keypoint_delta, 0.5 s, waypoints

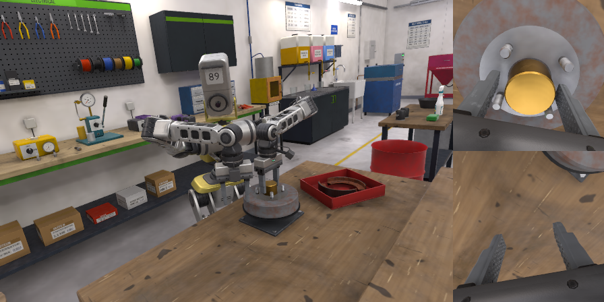R -8 396 789, 0 100 0, 100 0 7, 60. L 120 433 945, 0 100 0, -71 0 -70, 70. Base. Camera 567, -3 28 96, 99 10 0

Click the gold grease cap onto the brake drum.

R500500500 L535428527 B500500500
